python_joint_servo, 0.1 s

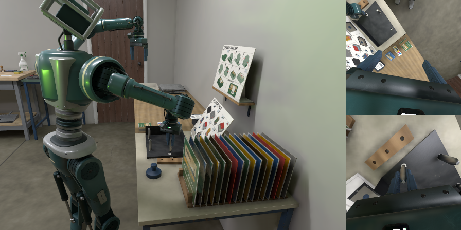R joints 62 55 -90 103 -111 72 -148, 412 -264 81, -1 0 -100, -33 94 0, 17. L joints 131 15 -113 66 -50 97 -134, 503 89 515, 0 0 -100, 0 100 0, 110. Torso joints 504. Base. Camera -432 -952 651, 73 59 -34, 64 -77 4
right.servo_j([1.085, 0.963, -1.568, 1.793, -1.936, 1.256, -2.589])
right.gripper.move(0.017)
left.servo_j([2.286, 0.259, -1.977, 1.157, -0.873, 1.694, -2.344])
left.gripper.move(0.110)
torso.move(0.504)
base.move(0.000, 0.000, 0.000)

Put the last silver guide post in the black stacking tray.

right.servo_j([1.080, 0.957, -1.569, 1.786, -1.940, 1.251, -2.588])
right.gripper.move(0.000)
